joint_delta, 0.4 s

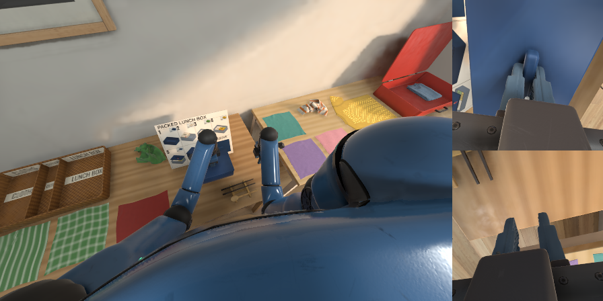R joints 21 0 110 0 -110 -106, 408 -340 906, 0 0 -100, 100 -9 0, 27. L joints -38 22 87 0 -109 -55, 461 -79 937, -1 0 -100, -100 4 1, 13. Torso joints 750. Base. Camera 95 -23 1661, 49 -18 -85, -35 -94 0

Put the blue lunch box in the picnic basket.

R499499502500500501500 L500499506500495500487 B502518499
